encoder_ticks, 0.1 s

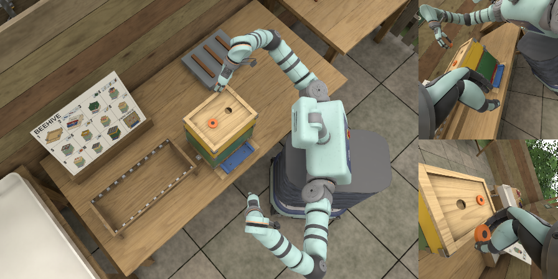R joints 127 72 -49 88 -110 111 130, 574 -175 366, 22 -12 -97, 44 90 -1, 35, tips 13 14 104, 18 62 105, 3 61 105. L joints 78 109 -17 106 -70 110 103, 427 298 288, 0 0 -100, -12 99 0, 26, tips 12 -20 104, 17 -58 106, 3 -59 106. Torso joints 55. Base. Camera 568 552 1740, 3 -33 -94, -100 -6 -1
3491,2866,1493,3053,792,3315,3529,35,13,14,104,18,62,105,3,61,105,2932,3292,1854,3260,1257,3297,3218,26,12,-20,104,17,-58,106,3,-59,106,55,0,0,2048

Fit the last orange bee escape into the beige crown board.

3511,2810,1506,3064,813,3319,3540,20,14,28,102,17,53,103,4,58,104,2931,3292,1854,3259,1257,3296,3218,26,12,-20,104,17,-58,106,3,-59,105,55,0,0,2048
